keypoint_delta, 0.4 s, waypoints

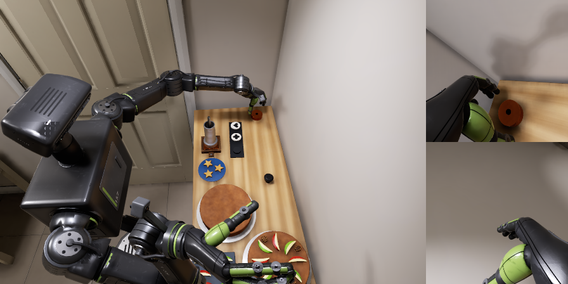R 66 420 140, 93 -17 33, 30 -21 -93, 96, tips 15 -12 123, 21 106 124, 4 106 125, -13 107 122, -28 104 102. L 172 916 936, 0 100 -1, -72 0 -70, 77, tips 15 -1 125, 24 -93 126, 7 -93 125, -10 -40 66, -22 -39 59. Base. Camera 992, -4 78 62, 100 5 0

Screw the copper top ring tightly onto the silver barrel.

R500500500500500500500500499 L502510504504500504498499498t500498500i500500500m500502500r500500500l501501501 B500500500
